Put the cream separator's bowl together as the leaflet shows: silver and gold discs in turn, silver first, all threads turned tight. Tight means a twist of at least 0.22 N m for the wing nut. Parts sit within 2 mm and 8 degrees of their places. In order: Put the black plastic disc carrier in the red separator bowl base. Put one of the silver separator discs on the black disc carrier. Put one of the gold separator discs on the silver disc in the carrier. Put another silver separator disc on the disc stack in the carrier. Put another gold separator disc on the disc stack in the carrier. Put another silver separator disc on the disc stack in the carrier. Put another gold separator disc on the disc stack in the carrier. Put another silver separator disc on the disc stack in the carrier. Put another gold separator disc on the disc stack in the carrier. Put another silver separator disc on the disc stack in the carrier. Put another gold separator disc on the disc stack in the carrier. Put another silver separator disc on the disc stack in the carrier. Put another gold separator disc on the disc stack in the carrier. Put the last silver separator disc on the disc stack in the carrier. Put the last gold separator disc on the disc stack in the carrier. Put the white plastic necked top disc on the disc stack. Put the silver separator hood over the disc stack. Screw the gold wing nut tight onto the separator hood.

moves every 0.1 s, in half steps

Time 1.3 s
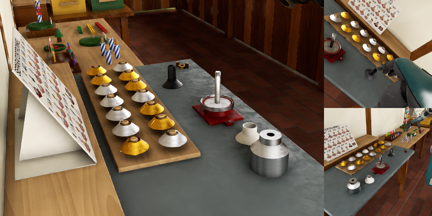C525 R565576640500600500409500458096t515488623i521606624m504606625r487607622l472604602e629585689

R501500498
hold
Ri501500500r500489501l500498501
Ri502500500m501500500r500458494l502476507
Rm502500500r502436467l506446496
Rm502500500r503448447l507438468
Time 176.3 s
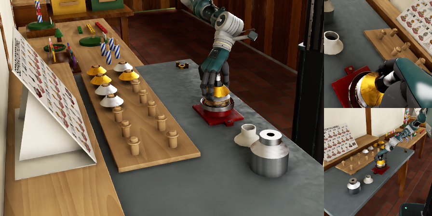C525 R543638566509599490432498427070t515505624i524591625m506589625r490541564l479540557e533583670

Rt500499500i500501500m500501500
Rt500498500m500502500
Rt500498500i500502500m500503500
Rt500497500i500503500m500503500
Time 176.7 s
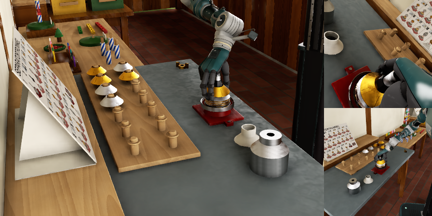C525 R543638566509599490432498427073t515503624i524592625m506591625r490541564l479540557e533583670

Rt500493500i500506500m500506500
Rt500489500i500510500m500510500r500500501l500500501
Rt500486499m500513500r500500502l500500502
Ri499506500
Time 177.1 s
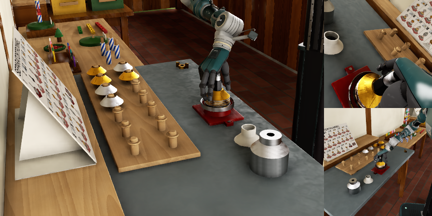C525 R543638566509599490432498427096t515490624i524603625m506603625r490541565l479540558e533583670

Ri500504499l500499501
Rt500499500l500499501
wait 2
R502496499
R502486499500498500500
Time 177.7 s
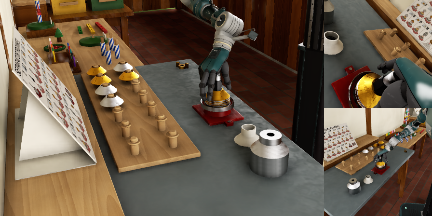C525 R543638566509599490432498427096t515487623i524606624m506606625r490541566l479539560e533583669

R502470499
R504442499501496502500
R502418499501494504500
R487408500501492504500
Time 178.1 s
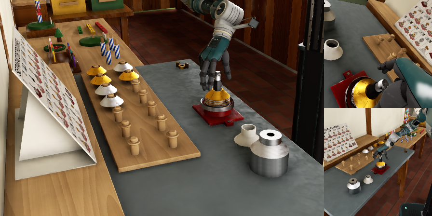C525 R543629566508599490434498425096t515487623i524606624m506606625r490541566l479539560e530579669

R470414503503492503500
R440440508502492501500e464440519
R414472512502492501500
R400494514501492504500
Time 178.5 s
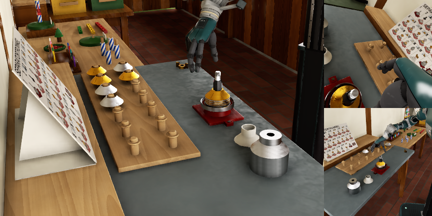C525 R530614567506600493439498421096t515487623i524606624m506606625r490541566l479539560e523568672

R400506516501494504500
R402512515501494504500
R402520515501492504500
R404524513501492504500
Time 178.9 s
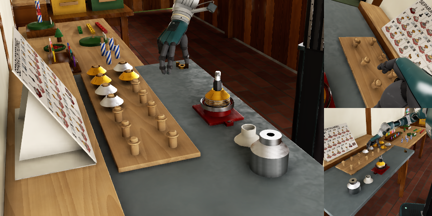C525 R508617570504600494444497417096t515487623i524606624m506606625r490541566l479539560e521561677

R404524515501492504500
R404524515501492504500
R402524515501494504500
R404524515501494504500
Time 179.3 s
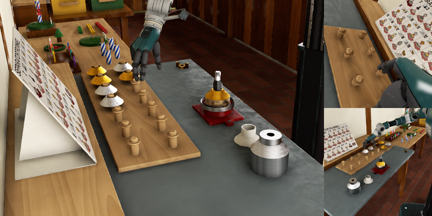C525 R486623573503600495449497414096t515487623i524606624m506606625r490541566l479539560e519560675

R406524514501492504500
R406524514501492504500
R409526515501492504500
R419536514502492506500
